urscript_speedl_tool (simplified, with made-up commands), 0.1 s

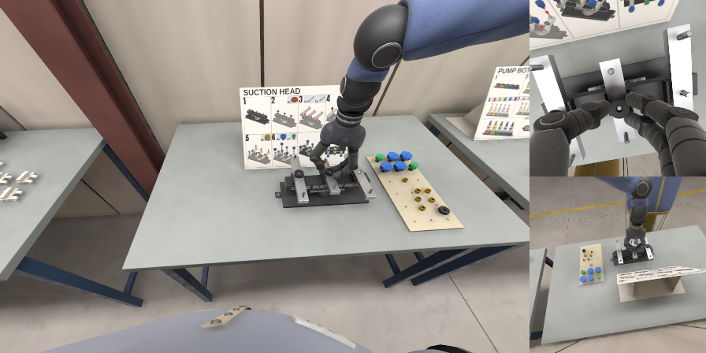R 205 450 419, 1 100 0, 98 -1 -20, 19, tips 0 -22 176, 15 20 178, -15 20 178. Base. Camera 576, 0 76 66, 100 0 0

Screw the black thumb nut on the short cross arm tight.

speedl(in_tool([0.006, 0.000, -0.001, -0.03, -0.06, 1.81]), a=5)
rq_move(247)
set_thumb([0.000, 0.000, 0.000])
set_index([0.000, 0.000, 0.000])
set_middle([0.000, 0.000, 0.000])
set_base([0.000, 0.000, 0.00])
